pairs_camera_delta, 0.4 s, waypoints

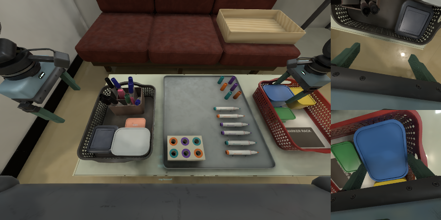R 530 -82 495, 1 51 86, -2 -86 51, 91. L -302 -25 340, 0 50 87, 1 87 -50, 110. Base. Head 0 60. Camera 466, 0 -50 -87

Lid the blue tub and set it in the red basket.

R: rotation rx=+0.1 ry=-0.1 rz=+0.1 grip=+10 | L: position x=+0 y=+0 z=+0 | base forward=+0 left=+0 turn_left=+0.0 | head pan=-0.1 tilt=+0.0
